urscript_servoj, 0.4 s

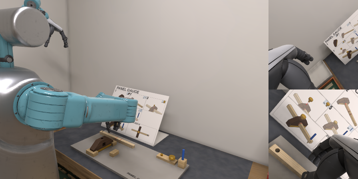R joints 82 7 -93 78 41 -73 80, 563 22 75, 0 0 -100, 100 0 0, 30, tips 15 24 125, 21 69 126, 4 70 126. L joints 136 55 -71 96 95 -111 43, 407 303 534, 0 0 -100, -100 0 0, 96, tips 15 12 123, 21 -106 124, 4 -106 125. Torso joints 347. Base. Camera -184 -694 553, 77 59 -23, 61 -79 4
servoj([1.4281, 0.1135, -1.6275, 1.3538, 0.7155, -1.2812, 1.3992]) # right
rq_move(175) # right
set_thumb([0.015, 0.024, 0.125]) # right
set_index([0.021, 0.069, 0.126]) # right
set_middle([0.004, 0.070, 0.126]) # right
servoj([2.3782, 0.9597, -1.2463, 1.6806, 1.6545, -1.9397, 0.7422]) # left
rq_move(0) # left
set_thumb([0.015, 0.012, 0.123]) # left
set_index([0.021, -0.106, 0.124]) # left
set_middle([0.004, -0.106, 0.125]) # left
set_torso([0.347])
set_base([0.000, 0.000, 0.0000])

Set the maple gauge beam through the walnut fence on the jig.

servoj([1.4195, 0.1117, -1.6304, 1.3497, 0.7052, -1.2739, 1.4045]) # right
set_thumb([0.015, 0.025, 0.124]) # right
set_index([0.021, 0.070, 0.125]) # right
set_middle([0.004, 0.070, 0.125]) # right
servoj([2.3776, 0.9604, -1.2465, 1.6815, 1.6545, -1.9394, 0.7427]) # left
set_base([0.000, 0.000, 0.0001])
